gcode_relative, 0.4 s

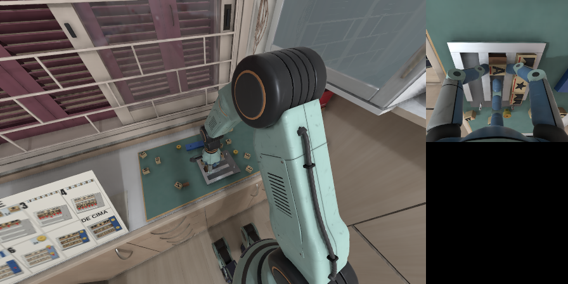R 414 32 44, 3 1 -100, 88 -48 2, 29, tips 0 -23 146, 21 13 147, -17 10 145. Base. Camera 49 179 685, 60 -26 -75, -40 -92 0

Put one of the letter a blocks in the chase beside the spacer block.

G91 G1 X-0.1 Y5.6 Z-1.3 A0.0 B0.0 C0.0 S13.4
